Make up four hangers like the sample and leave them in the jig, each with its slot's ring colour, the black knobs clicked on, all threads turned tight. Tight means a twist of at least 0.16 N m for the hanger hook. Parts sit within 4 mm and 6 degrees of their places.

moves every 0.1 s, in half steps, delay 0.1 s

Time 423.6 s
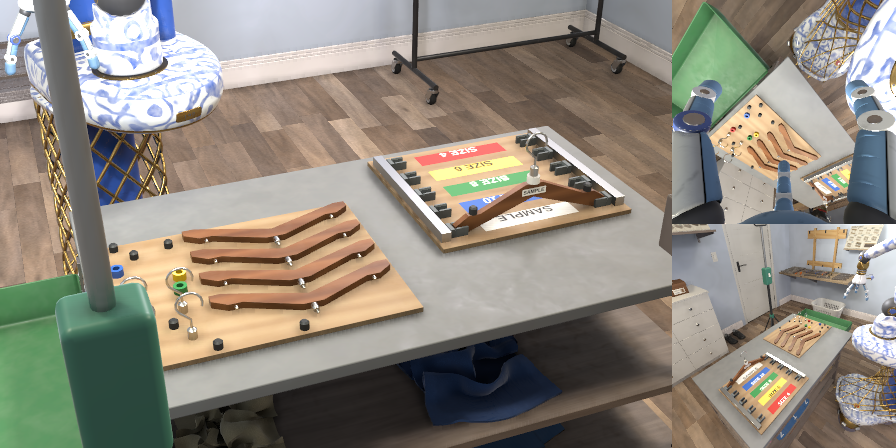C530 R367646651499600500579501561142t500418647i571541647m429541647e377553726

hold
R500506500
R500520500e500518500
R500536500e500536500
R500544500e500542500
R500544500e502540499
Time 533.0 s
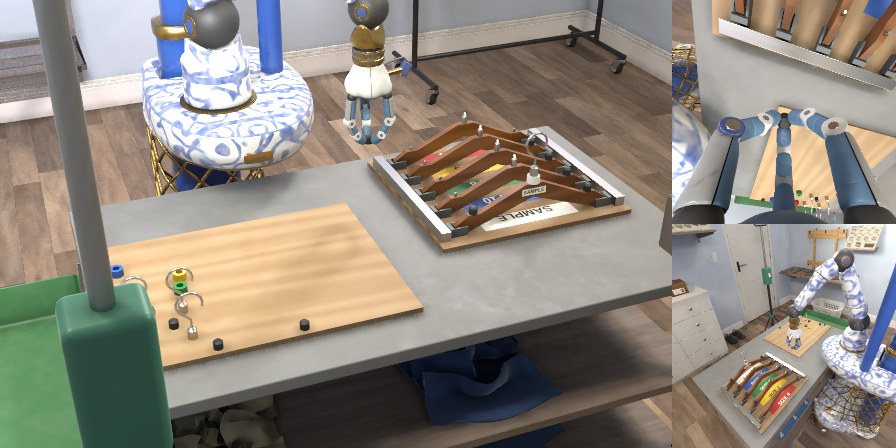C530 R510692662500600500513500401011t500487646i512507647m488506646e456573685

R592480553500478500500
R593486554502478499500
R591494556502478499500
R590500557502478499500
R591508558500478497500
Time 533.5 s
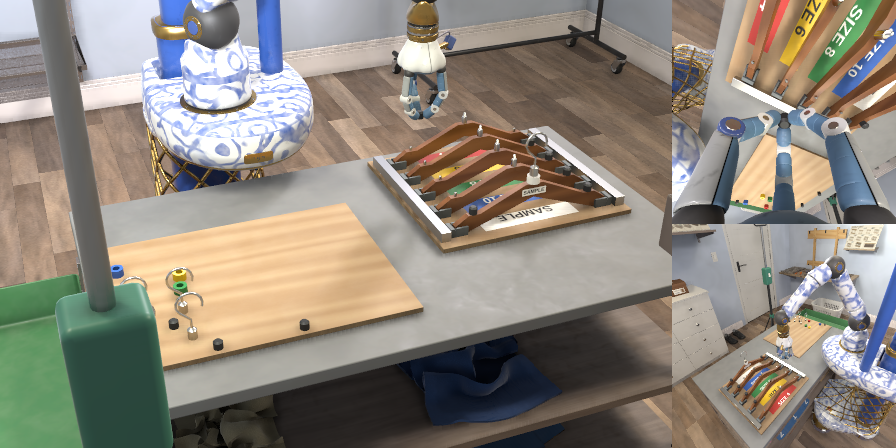C530 R536687677499600500533500406011t500487646i512507647m488506646e470579685

R590514560500476497500
R587520559502476499500
R584526559499478498500
R584532559499478498500e570566516
R583536561500478497500
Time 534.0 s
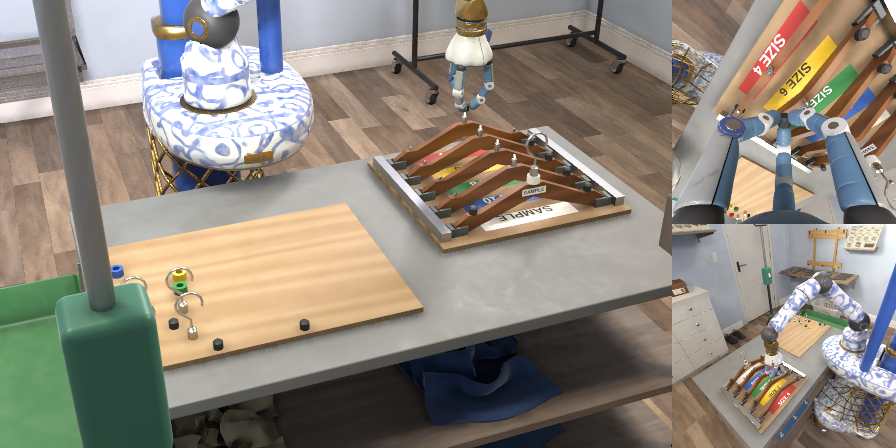C530 R559691691499600500551501414011t500487646i512507647m488506646e489592688

R581538559500478497500
R583538561500478497500
R577538555500480497500
R565538547500480497500
R543540531500484497500
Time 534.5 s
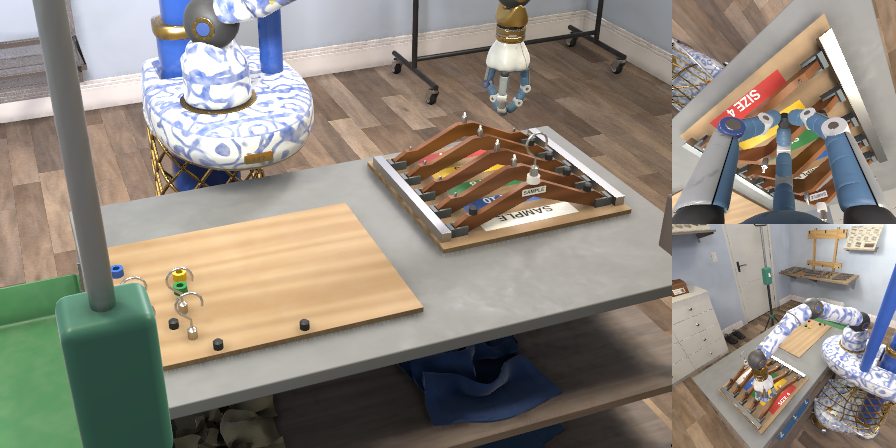C530 R584702710499600499569500428011t500487646i512507647m488506646e508616697

R522540516502488499500
R508524503
R502506499500498497500
hold
hold
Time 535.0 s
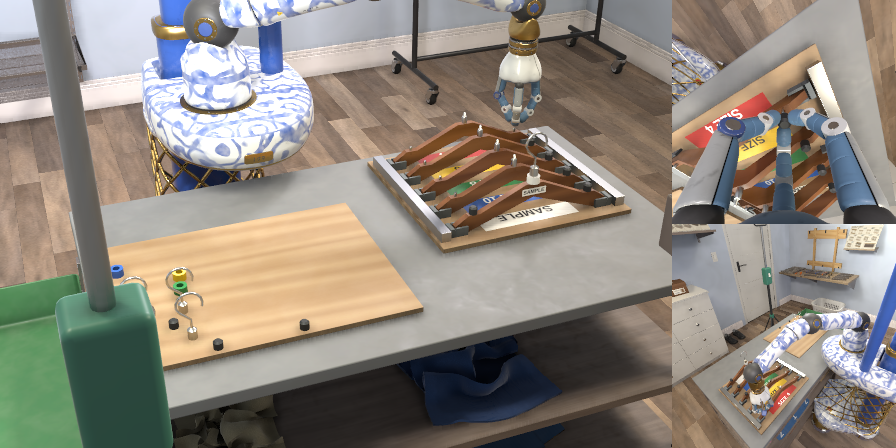C530 R590710714499600500576500435011t500487646i512507647m488506646e512627702

R500500500m511495494
hold
hold
R499508498
R497514500
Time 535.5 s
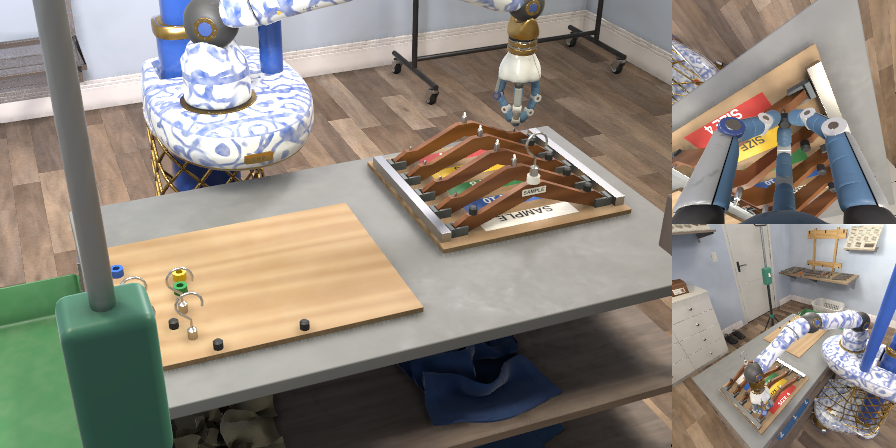C530 R590710714500600500576500435011t500487646i512507647m489507646e512626702

R497514500
R499510498502500499500
R500508500
R500506500
hold
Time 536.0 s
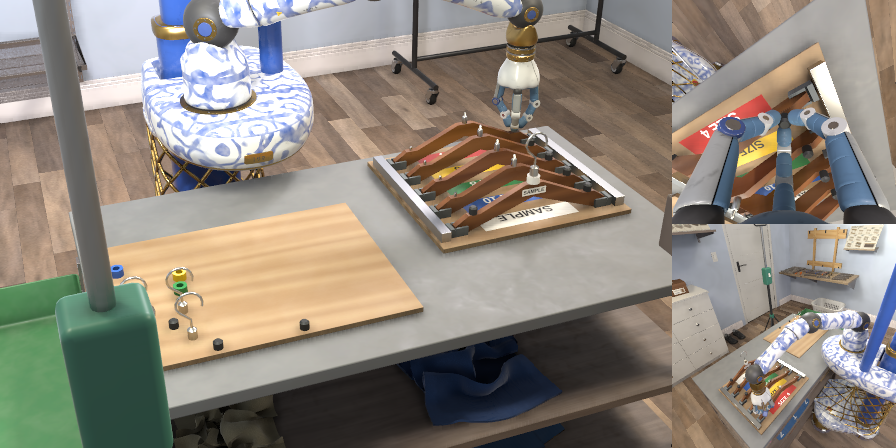C530 R589713714500600501576500435011t500487646i512507647m489507646e512627701

hold
hold
R500504500
R500510500
R500514500
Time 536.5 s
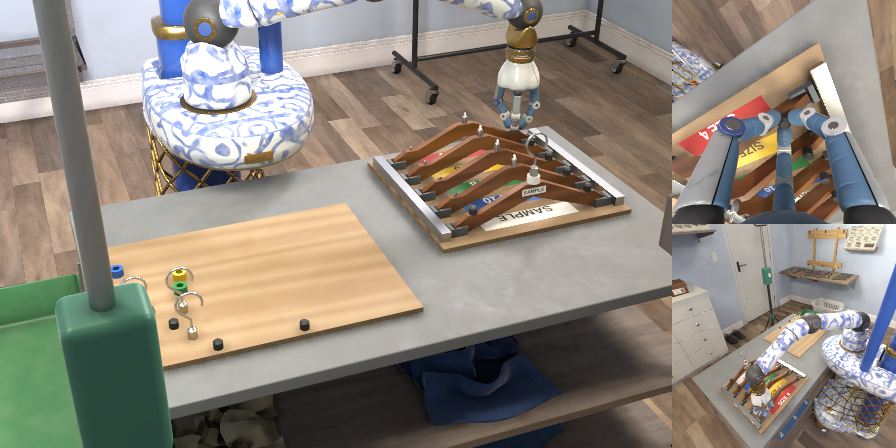C530 R589714714501600501576500435011t500487646i512507647m489507646e512628701

R500516500
R500516500
R499514498
R499506498i490495496
R499498498
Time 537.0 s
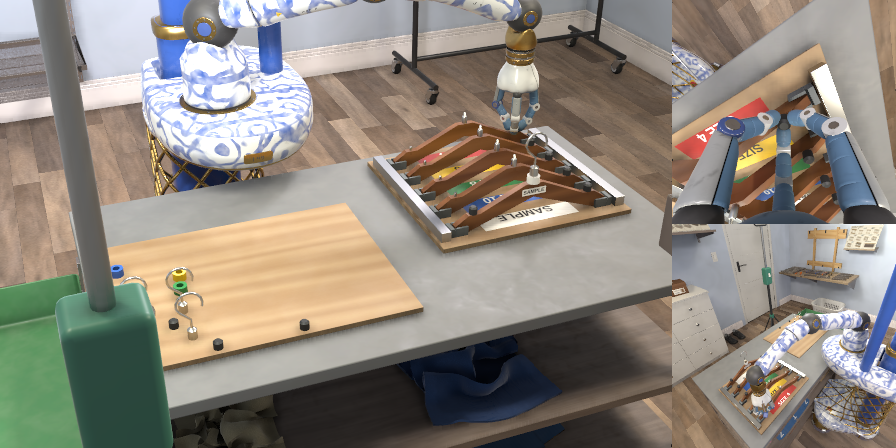C530 R589715714501600501576500435010t500487646i512506646m488506646e513628701

R500492500
R500488500t500509496i489494494
hold
hold
hold
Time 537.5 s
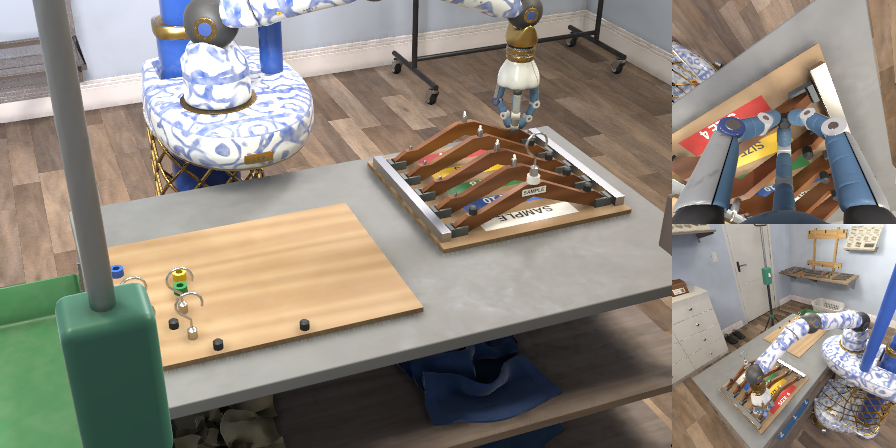C530 R589713714501600501576500435011t500487646i512507647m488507646e512627701

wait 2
R500504500t500505498i494497498m506497498
R500508500t500501500i499500500m501500500
R500508500t500499500i501500500m499500500
Rt500498499i501500499m499501499
R499500498t500498499i502501499m498501499
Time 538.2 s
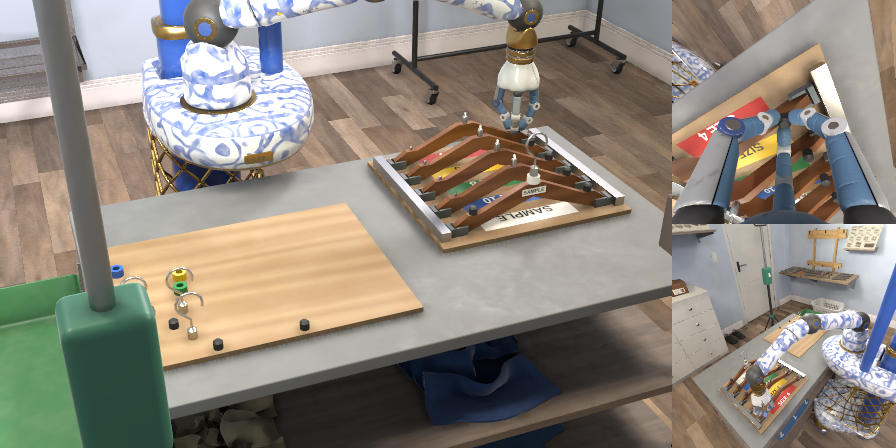C530 R589715714501600501576500435013t500486647i513508647m487507647e512628701

R499498498t500497500i502501500m498502500
R500490500t500492500i508505500m493504500
R497480500t500488500i510506500m490506500
R489464494500504500500t500491500i508505500
R480450483500510500500
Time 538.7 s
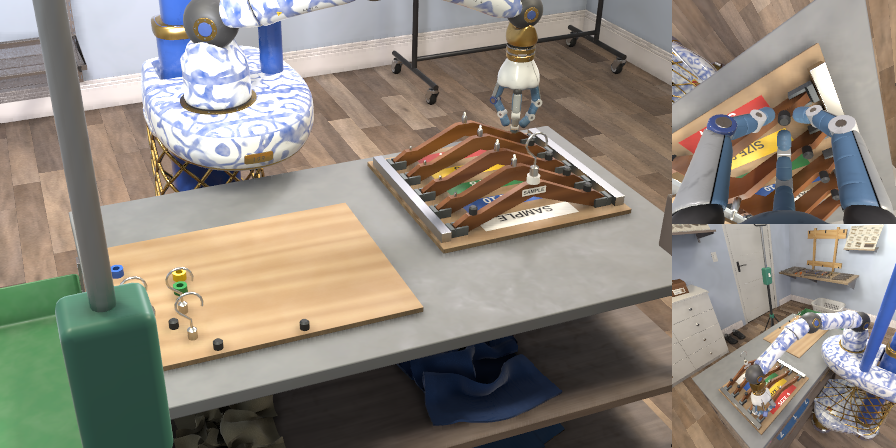C530 R589713714501600501576500435025t500479646i518510647m483510646e512626701

R459446469498520501500
R439450455498528501500
R428452446501532502500e445414455
R424452444501536502500e439420458
R420454442500536503500
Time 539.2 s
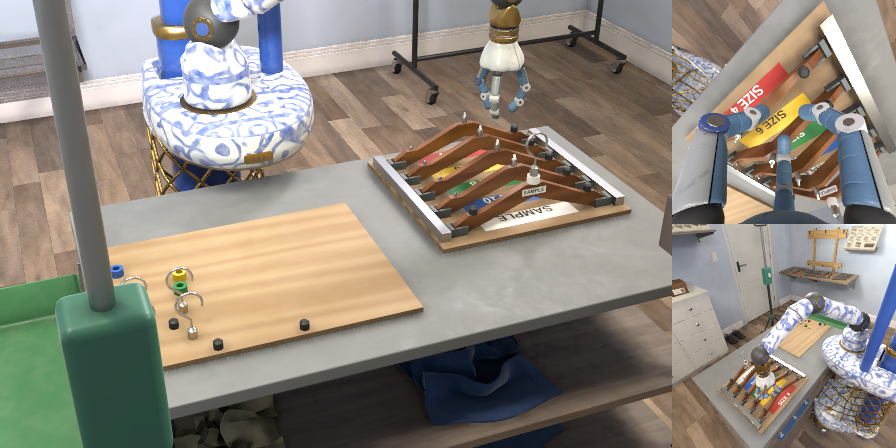C530 R576699705501600500561499421040t500472646i524514647m476514646e501606693

R419460444500534503500
R417468442500534503500
R414474442500536503500
R410482443501534502500
R410490443501532502500
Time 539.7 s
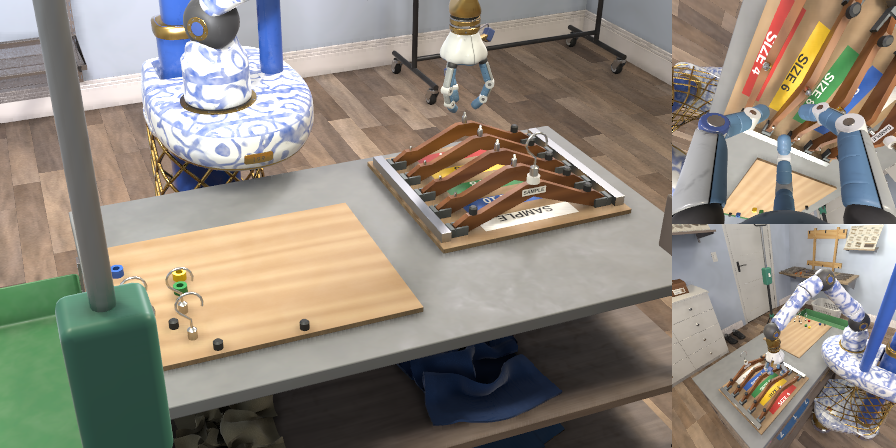C530 R554689689501600500531500405040t500472646i524514647m476514646e482586687

R410496446500530503500
R410500446500530503500
R410502446498530501500
R410504446498530501500
R408502447501530502500
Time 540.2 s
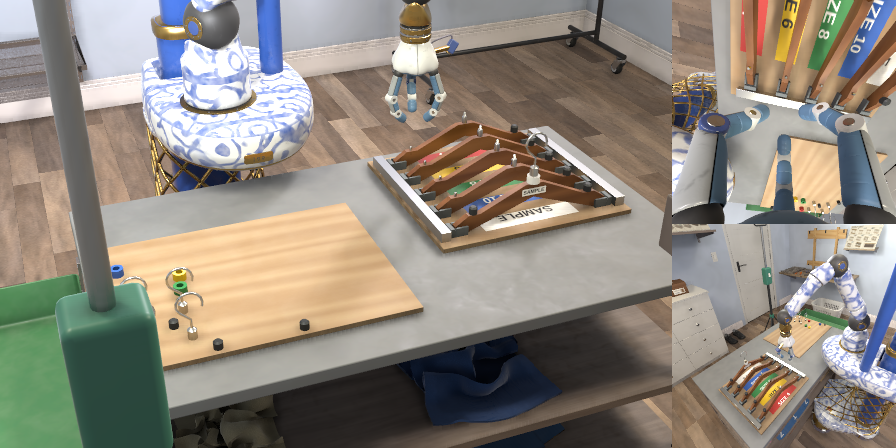C530 R528688673501600500501500400040t500472646i524514647m476514646e465576687

R408502447501530502500
R410502446500530503500
R410502446500528503500
R410504446498530501500
R410504446498530501500
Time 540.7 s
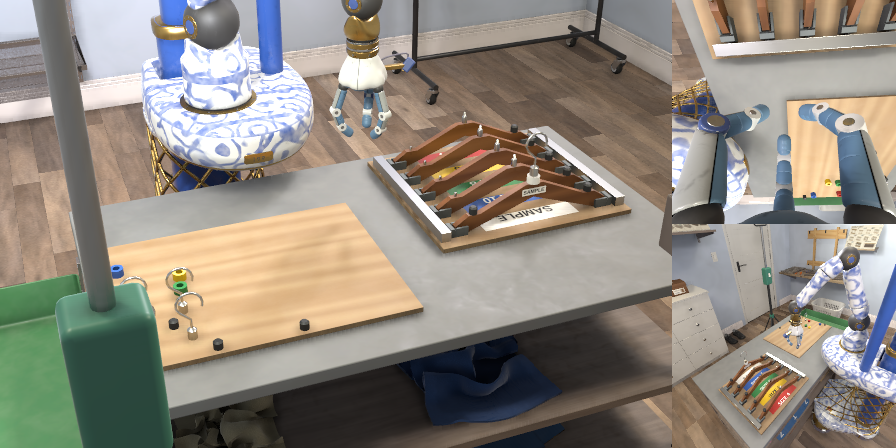C530 R503689659501600500473501404040t500472646i524514647m476514646e451570689

R408502447500530503500
R408502447500528503500
R410504449498528501500
R410506449498528501500
R408506447500528503500
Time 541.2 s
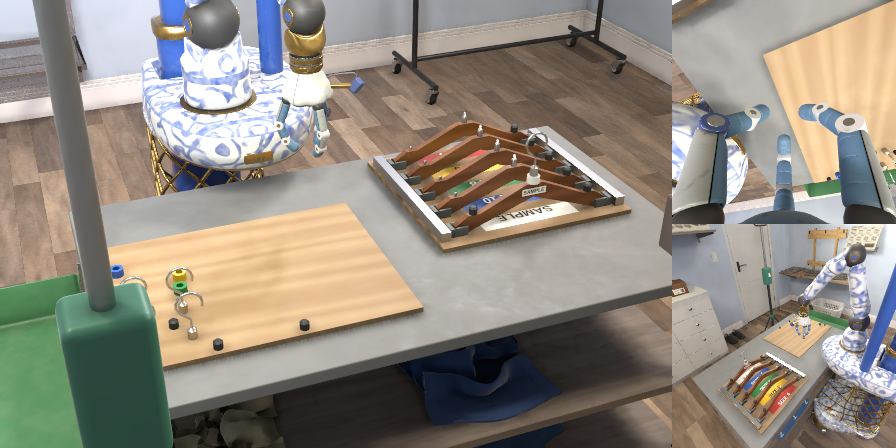C530 R477690644501600500446500416040t500472646i524514647m476514646e443569689

R407508449501528502500
R407510451500528500500
R407510454498526501500
R407512454498526501500
R407514454498526501500
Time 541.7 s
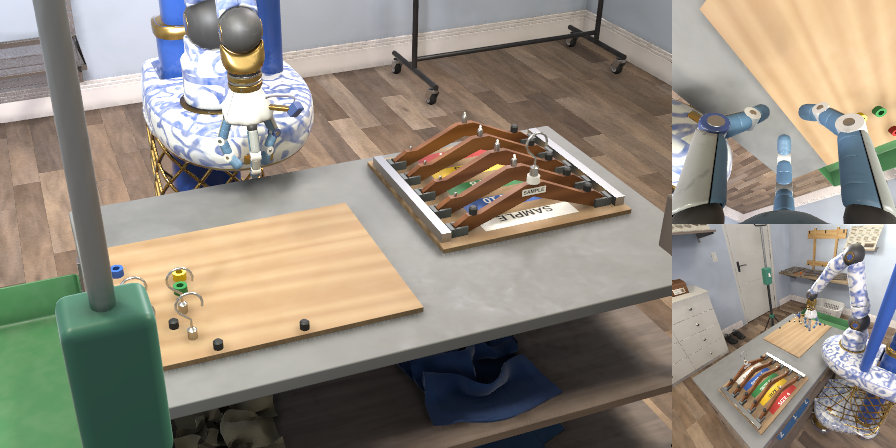C530 R451692630501600501426501433040t500472646i524514647m476514646e438570684

R405516456500524503500
R406516457500524503500
R405518458498524501500
R403520460498524501500e465520457
R405520461498524501500
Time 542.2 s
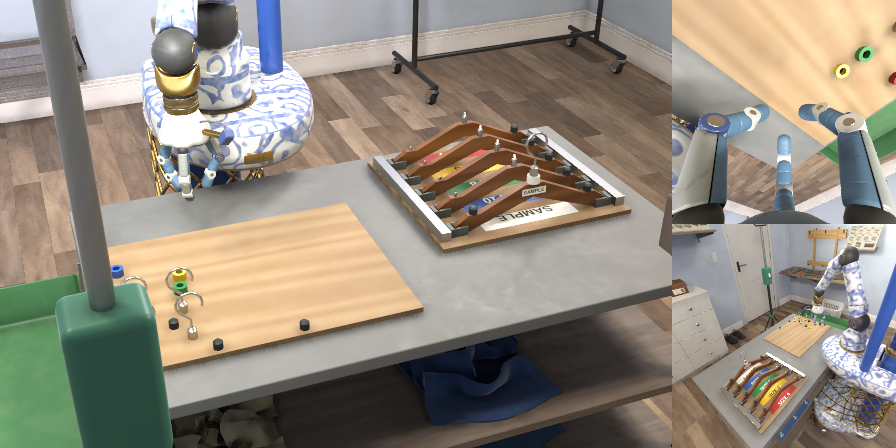C530 R424697619501600501412501453040t500472646i524514647m476514646e432574672

R405520461498522501500
R405520461498522501500
R406520463498522501500
R416522468498520501500
R431526473498520501500
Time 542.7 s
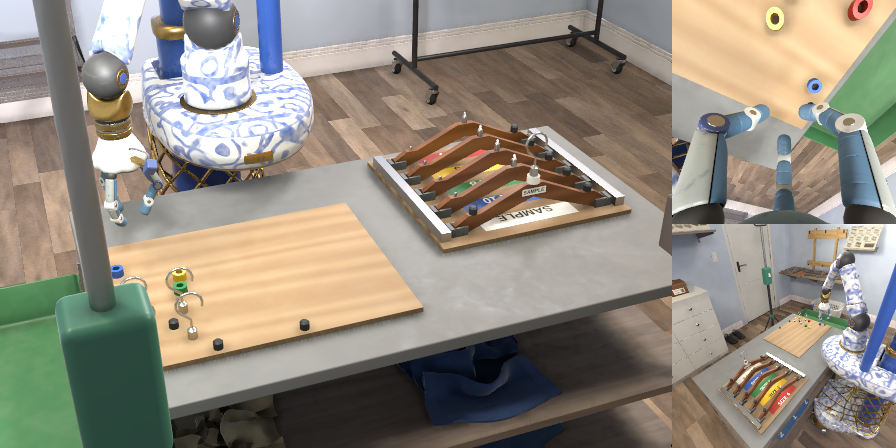C530 R397703608500600500404501473040t500472646i524514647m476514646e421582659

R454532481498516501500
R479534492498510501500
R495522497498506501500
hold
hold
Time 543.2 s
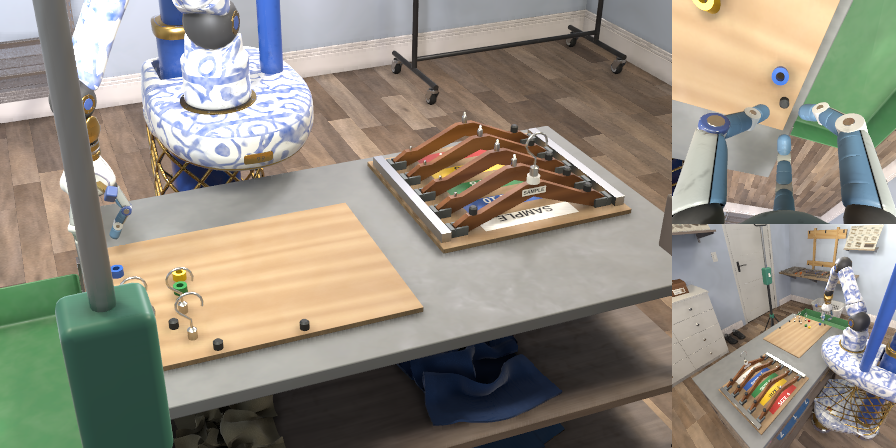C530 R386710604500600500401500486040t500472646i524514647m476514646e416589652

R501500502
hold
hold
hold
R500520500t500505500i496497500m504498500
R498542501
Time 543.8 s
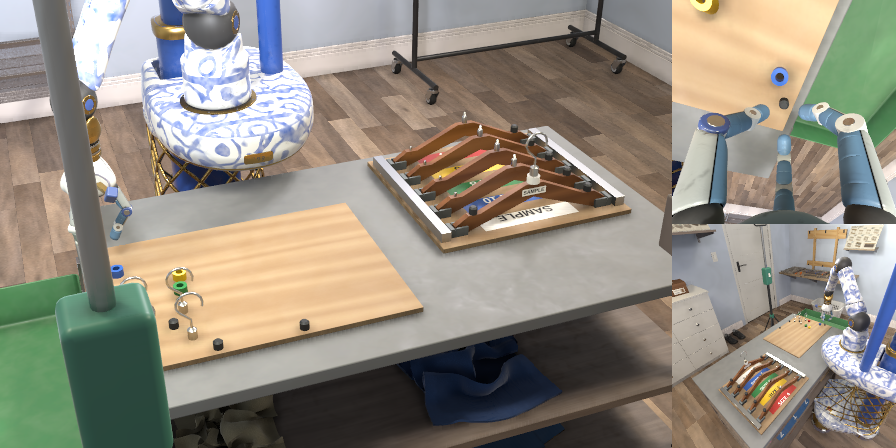C530 R386711604500600499401500486039t500473646i524514647m476514646e416589652

R497550500t500505500i495497500m504498500
R500544500t500505500i495498500m504498500
R500532500t500505500i495498500m504498500
R500520500500500500500t500505500i495497500m504497500
R500508500t500505500i495497500m504497500
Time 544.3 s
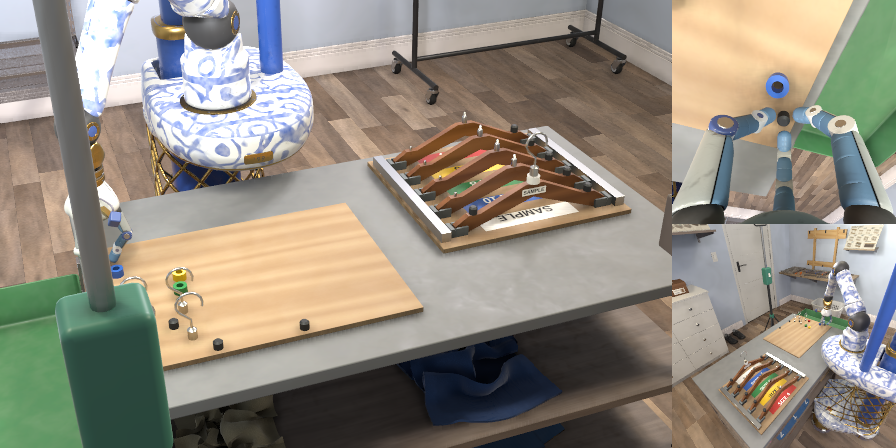C530 R386723604500600500401500486024t500481647i517510647m482511646e413595646

R500502500t500505500i495497500m504497500
Rt500505500i495497500m504498500
Rt500505500i495497500m504498500
Rt500501499i498498498m502499499
Rt500504498i494496496m506496497
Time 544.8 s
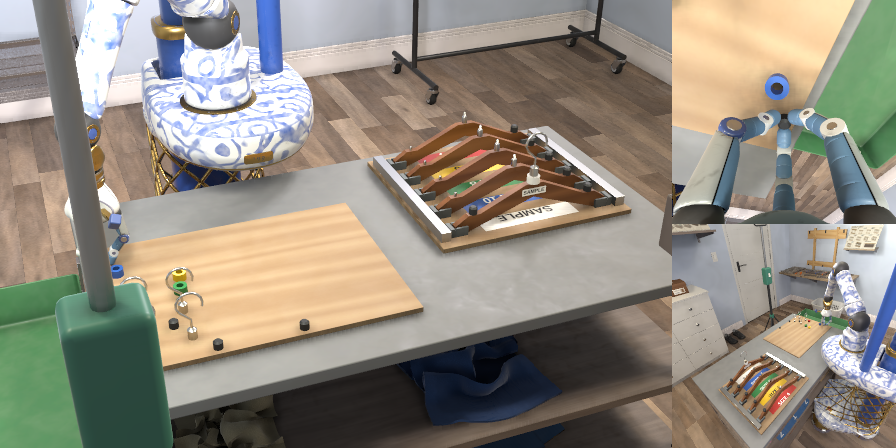C530 R386723604500600500401500486013t500487647i512507648m486508647e413596646

R501498502t500507496i490494493m510494494
R511480504500494500500t500509496i489494494m511494494
R524462506500486500500
R540468510500476500500t500508496
R554484513500468500500
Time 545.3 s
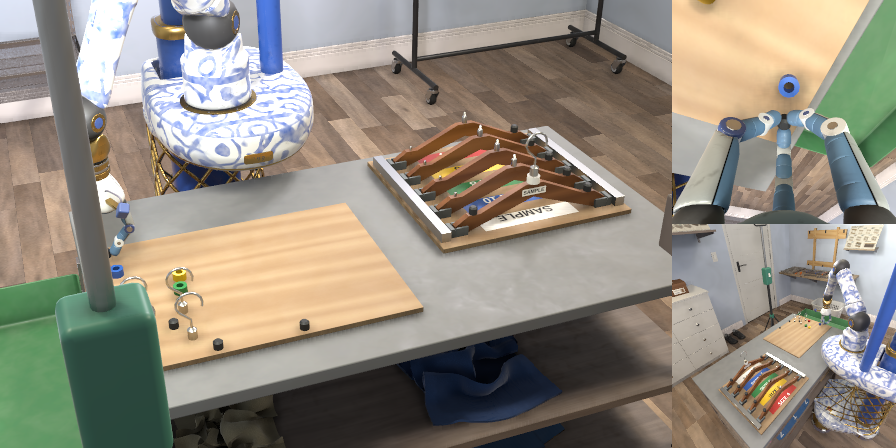C530 R390718605500600500402500479011t500488646i511506646m487508646e415593648

R563492517500464500500
R566494517502464499500
R567494516503462500500
R567494516500462500500
R566494517500462500500
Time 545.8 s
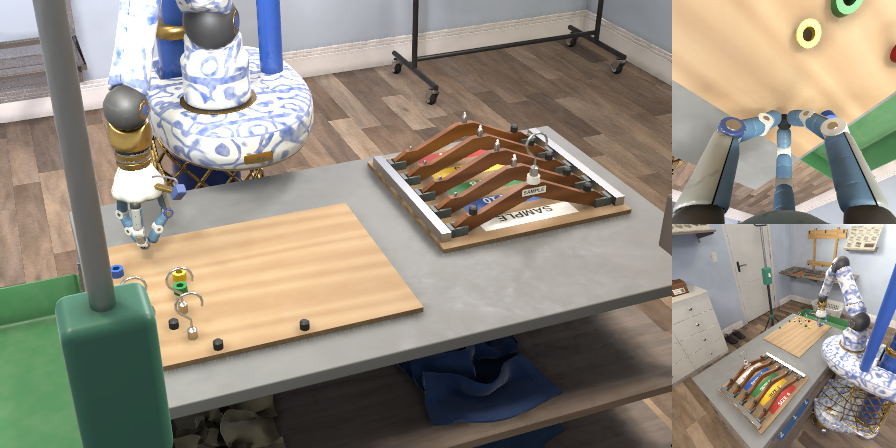C530 R408716609500600500416500446011t500488646i511506646m487508646e422587653

R564494518502462499500
R567494516502464499500
R567494516500464500500
R566494517500462500500
R566496517502462499500
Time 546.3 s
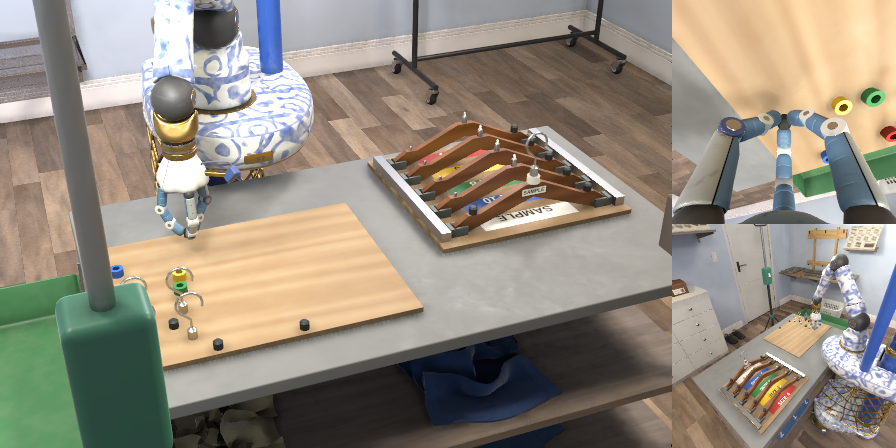C530 R426714614499600500441499420011t500488646i511506646m487508646e429583657

R567494516502462499500
R564494515500462500500
R566494517500464500500
R566494517500464497500e515496508
R566494517500462497500e514496507
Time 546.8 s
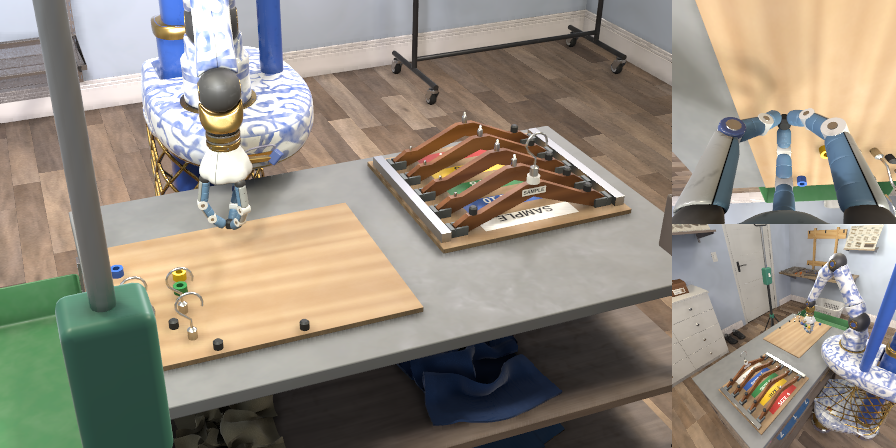C530 R445713618499600500473500404011t500488646i511506646m487508646e437581660

R564494515500462500500e520498504
R567496516500462500500
R567496516502464499500
R566494517502464499500
R564494515500462500500
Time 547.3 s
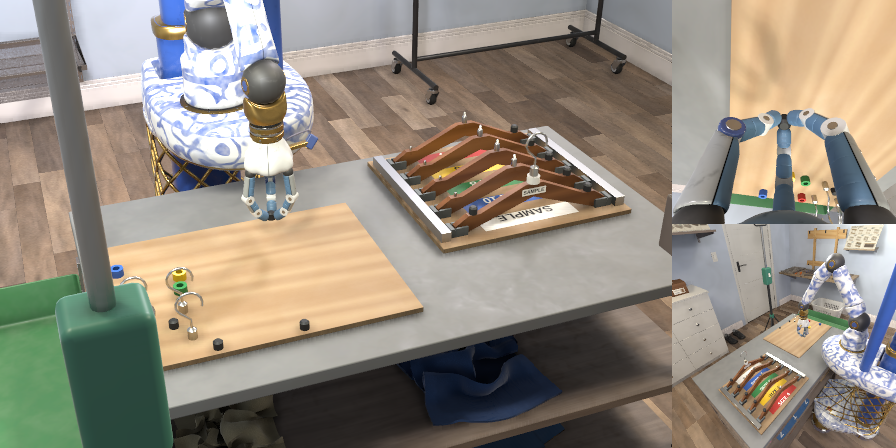C530 R463712623500600500510500400011t500488646i511506646m487508646e442581661

R566494514499462498500
R566494517500462497500
R566494517502462499500
R567494516500462500500
R566494517500464500500
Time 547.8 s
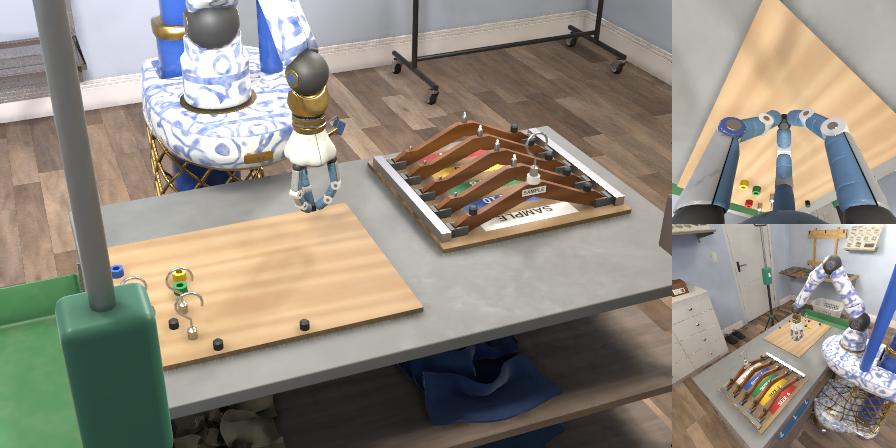C530 R482710627500600500545500411011t500488646i511506646m487508646e449581662

R564494515500464500500
R566494517502462499500
R567496516500462497500
R564496515499464498500
R566494517500462500500
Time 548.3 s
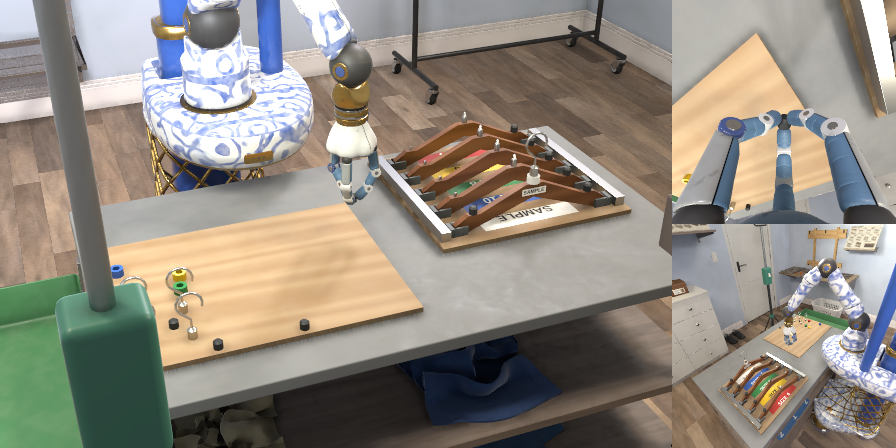C530 R501709631500600500574500433011t500488646i511506646m487508646e456584662

R566494517500462500500i490495495m510493494
R567494516499462498500
R567494516500464497500
R567494516502464499500
R564494515500462500500
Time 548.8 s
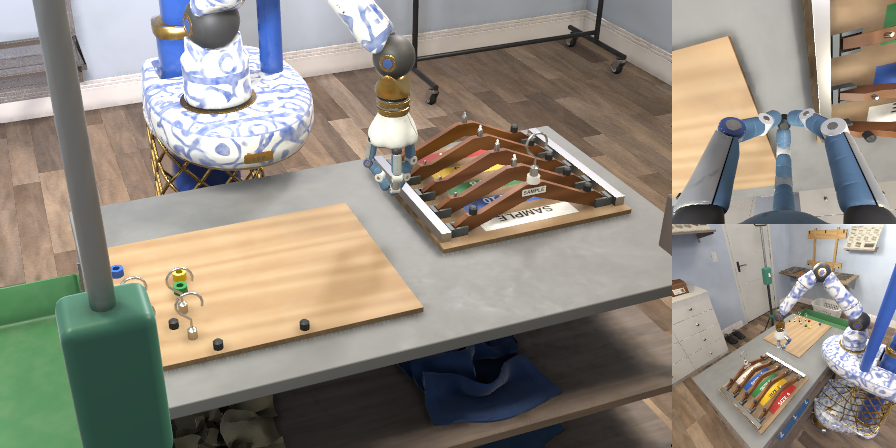C530 R519707636500600500593500464011t500488646i511507646m487507646e464588660

R566494517499462498500
R566494517499462498500
R566494517500462500500
R566494517502462499500
R564496515500464497500
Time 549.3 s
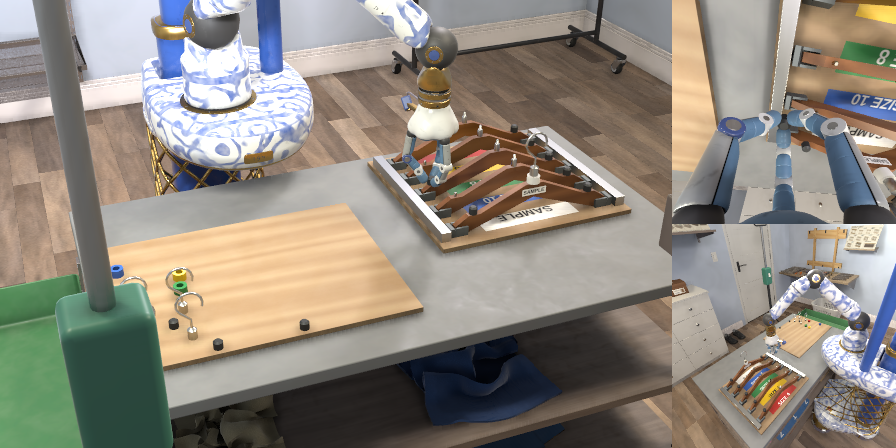C530 R538705641500600500600500500011t500488646i511507646m487507646e473595659

R557504514499464498500
R546512510500466500500
R527518506500472500500i491495495m511495494
R511522504499480498500e506522489
R501514502e501512492
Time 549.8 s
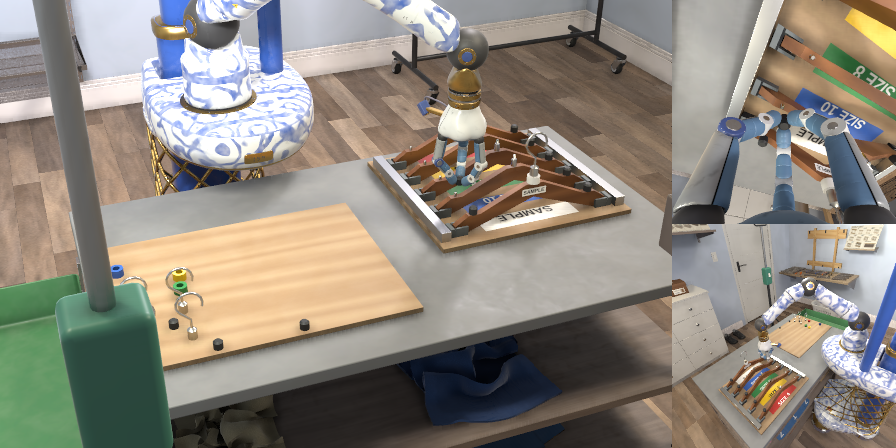C530 R550708643500600500595500531011t500488646i511507646m487507646e481604658

R500504500
hold
hold
hold
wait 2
R492504499498498501500
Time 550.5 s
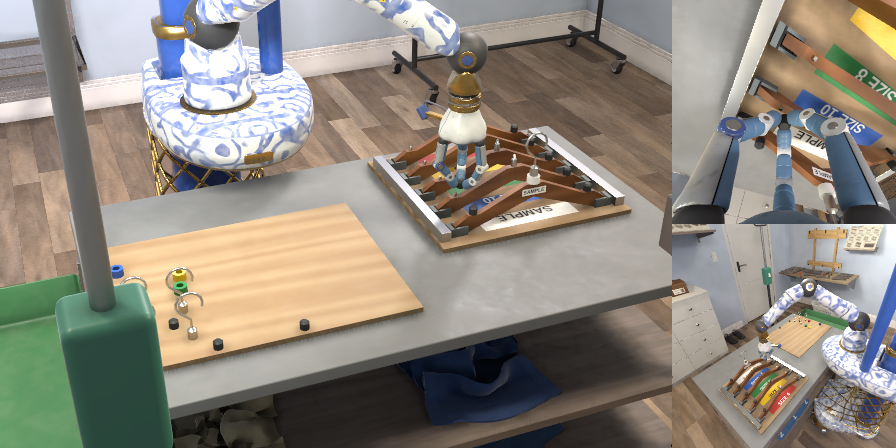C530 R550710643500600500594500533011t500488646i511507646m487508646e481606657

R484510500498498504500
R490510501
R496508501498500501500
R498508501
R500510500
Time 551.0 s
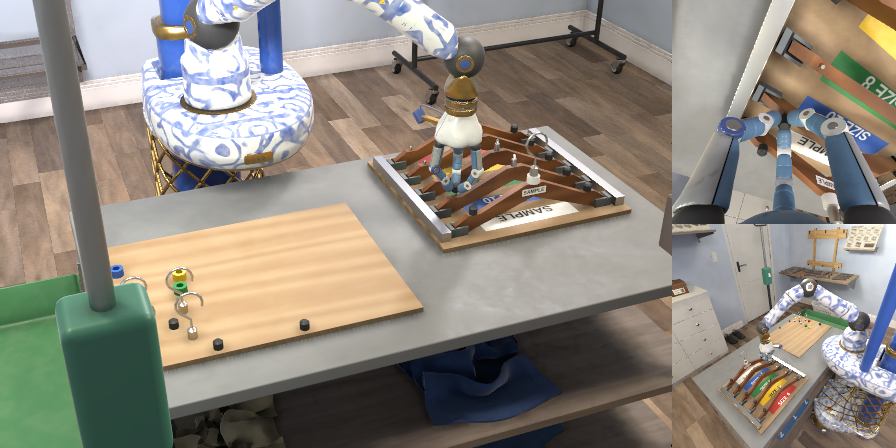C530 R548712644498600498594502534011t500488646i511507646m487508646e482606657

R500508500
R500506500
hold
hold
hold
R500504500
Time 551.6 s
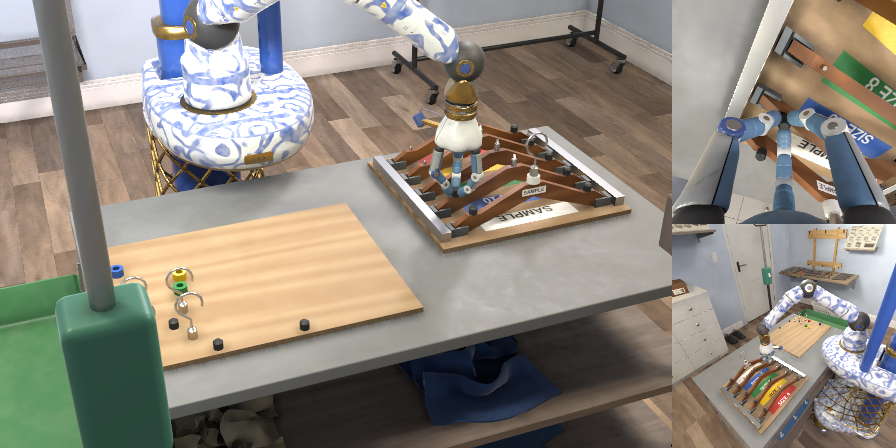C530 R548714644498600498594502534011t500488646i511507646m487508646e482607657

R500510500
R500514500
R499516498
R499514498t500508496m509494495
hold
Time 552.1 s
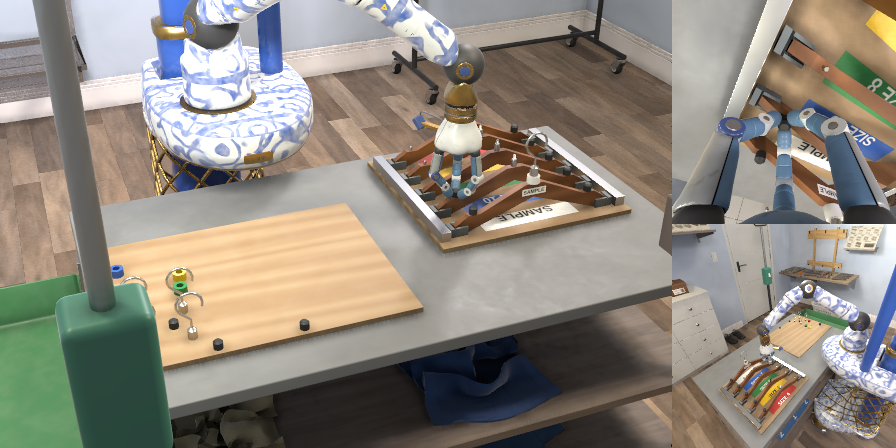C530 R548715644498600498594502534010t500488646i511506646m487508645e483608657

R500502500
R500494500
R500488500
R500484500
R499488498
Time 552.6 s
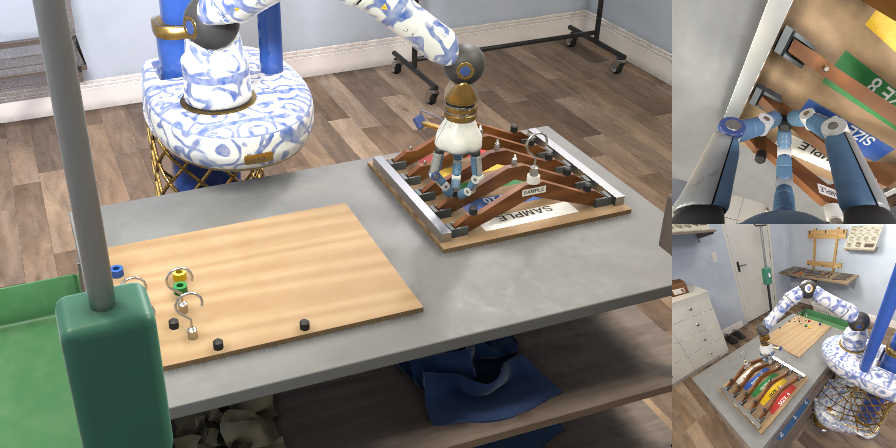C530 R548715644498600498594502534011t500488646i511507646m487508646e483607657

hold
hold
hold
hold
R500506500t500504498i495498498m505496497
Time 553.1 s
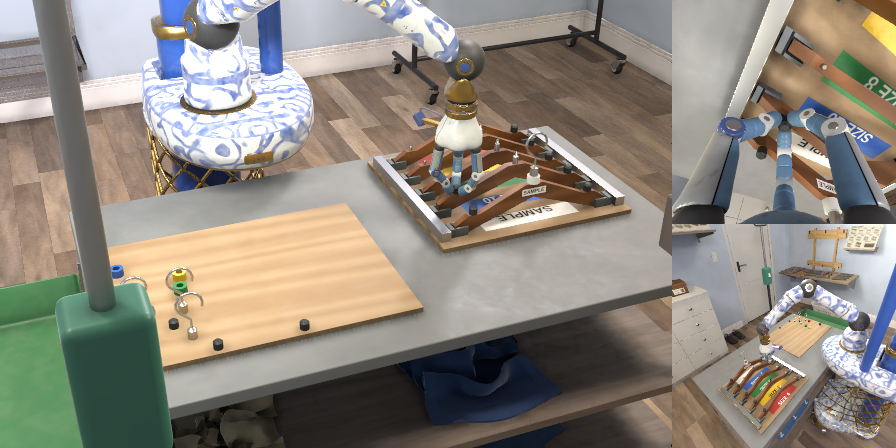C530 R548713643498600498594502534011t500489646i511507646m487508646e482607657

R500510500t500499500i500499500m501500500
R500508500i501500500m499500500
Rt500499500i501501500m499501500
Rt500498500i502501500m498501500
R500496500t500498500i502502500m498501500
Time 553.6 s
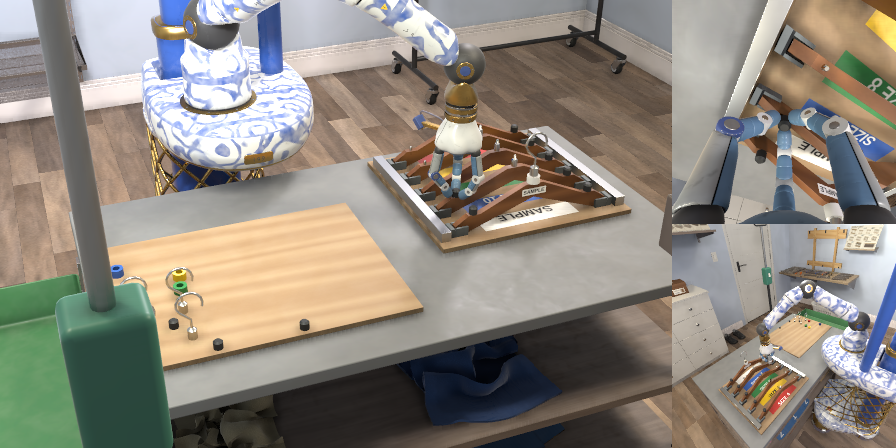C530 R548715644498600498594502534015t500486646i513508647m485509646e483607657

R500488500t500490500i508504500m492504500
R499482498500502500500t500488500i510506500m490505500
R493472492500504500500t500490500m493504500
R484464482500506500500t500494500
R469474461500514500500
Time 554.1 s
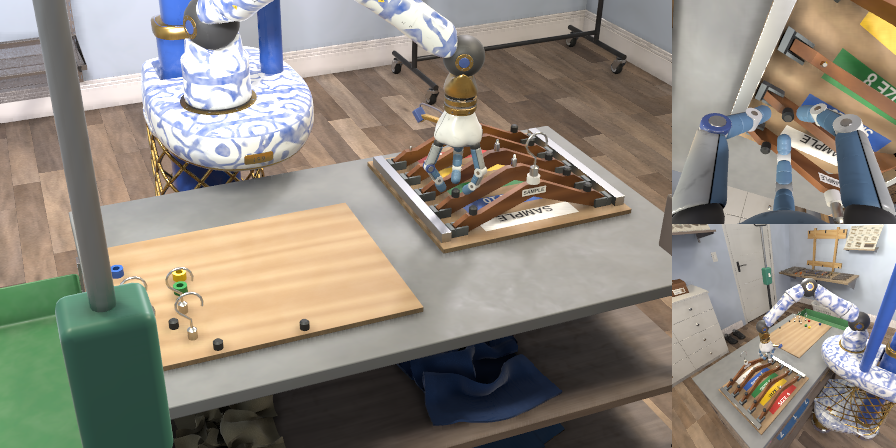C530 R547710642498600498595502532037t500474646i523513647m476514646e481605657

R454490442500522500500i501500500
R444496427502528499500
R437496422502530499500
R434498419501530502500
R436498418500532500500
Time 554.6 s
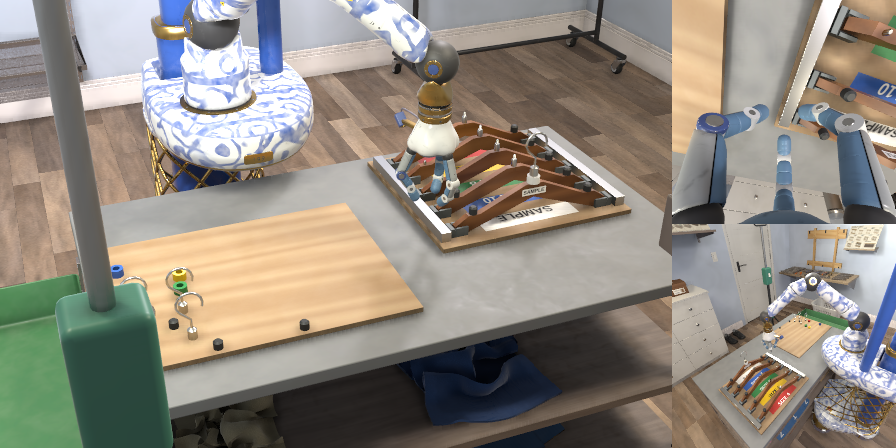C530 R533707624499600499600501508040t500472646i524514647m476514646e471601652

R436498418500532500500
R434498419500530500500
R436498418500530500500
R436498418500532500500
R437498419500532500500
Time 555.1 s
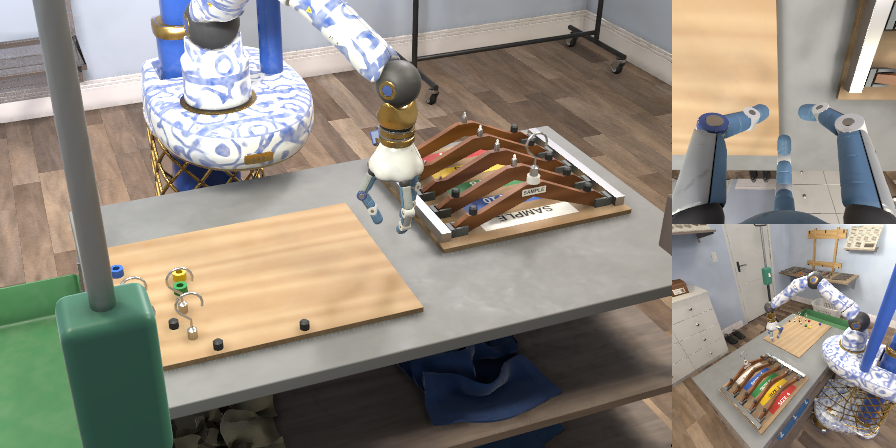C530 R514706601499600500598501478040t500472646i524514647m476514646e462602646

R434498419498530501500
R436498418498530501500
R437498419499530498500e469528471
R437498419499530498500e471534470
R436498418500532500500
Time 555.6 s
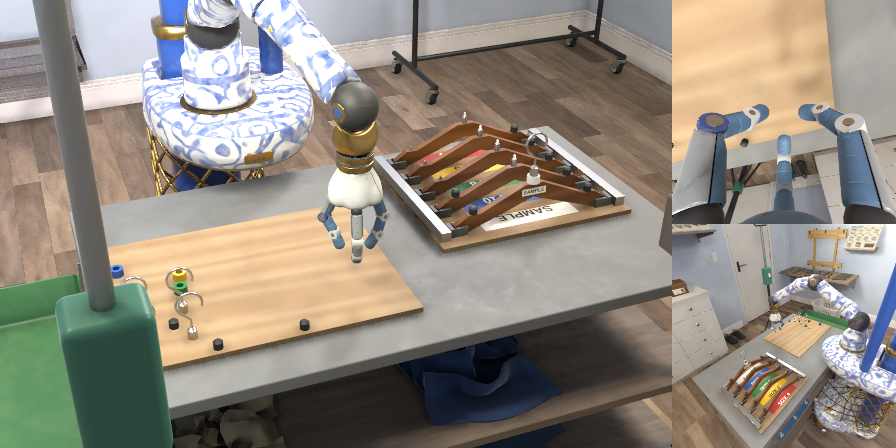C530 R496706578500600501587501450040t500472646i524514647m476514646e454609638

R437498419498532501500
R439500421497530500500
R444502430499526498500
R455510443500524500500
R471522464498520501500
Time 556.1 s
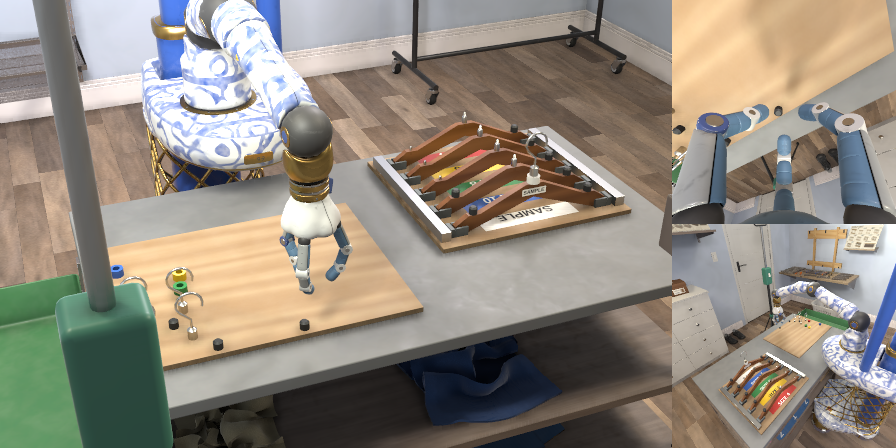C530 R480706558500600501569501428040t500472646i524514647m476514646e449623630

R487530482497516500500
R495520494
R499506498498502501500
hold
hold
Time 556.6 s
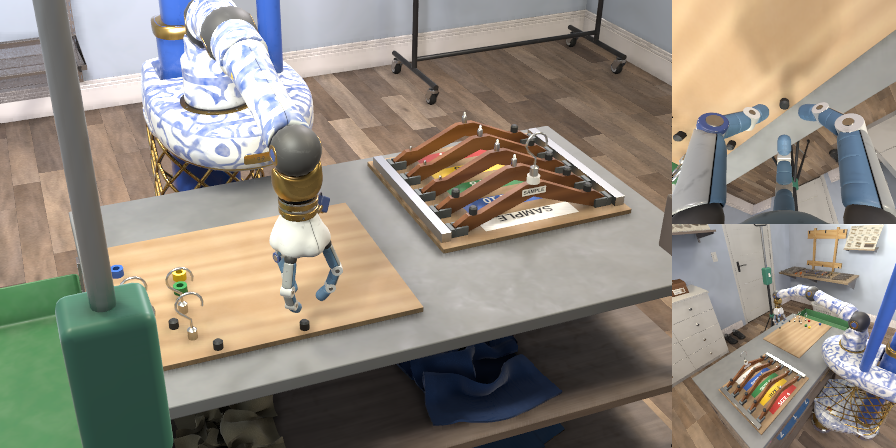C530 R477711554500600500562500421040t500472646i524514647m476514646e449630628

hold
R502522499t500504501i495497500m503498501
R502542499
R502548499t500504500m504498500
R500542500t500506500i495497500m505497500
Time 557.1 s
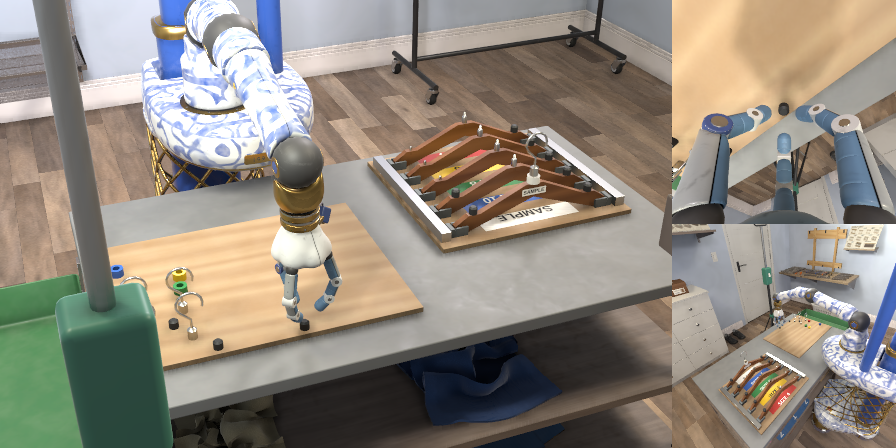C530 R477717554500600500562501421033t500475647i520512647m478513647e450633628

R500532500t500506500i495497500m505497500
R500520500t500505500i495497500m505497500
R500510500t500506500i495497500m505497500
Rt500505500i495497500m505497500
Rt500505500i495497500m505497500
